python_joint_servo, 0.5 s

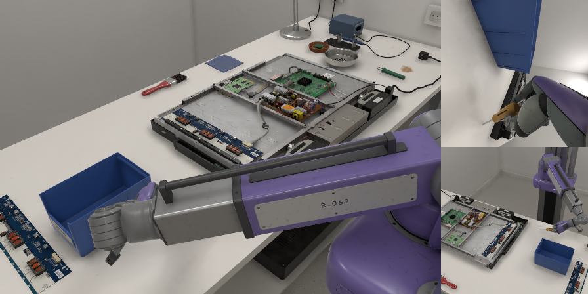R joints -46 76 123 -57 -101 47, 516 239 911, -26 -76 -60, 94 -33 0, 3, tips 15 30 121, 18 63 122, 7 33 77, -8 30 69, -17 31 62. Torso joints 689. Camera -45 626 1596, 57 -56 -59, -71 -70 -2
arm.servo_j([-0.795, 1.328, 0.123, -0.988, -1.771, 0.821])
arm.gripper.move(0.003)
arm.move_thumb(0.015, 0.030, 0.121)
arm.move_index(0.018, 0.063, 0.122)
arm.move_middle(0.007, 0.033, 0.077)
arm.move_ring(-0.008, 0.030, 0.069)
arm.move_little(-0.017, 0.031, 0.062)
torso.move(0.689)

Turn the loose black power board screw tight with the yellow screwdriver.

arm.servo_j([-0.795, 1.346, 0.121, -0.991, -1.781, 0.806])
arm.gripper.move(0.000)
arm.move_thumb(0.019, 0.062, 0.107)
arm.move_index(0.022, 0.031, 0.109)
arm.move_middle(0.007, 0.032, 0.070)
arm.move_ring(-0.008, 0.029, 0.063)
arm.move_little(-0.016, 0.031, 0.057)
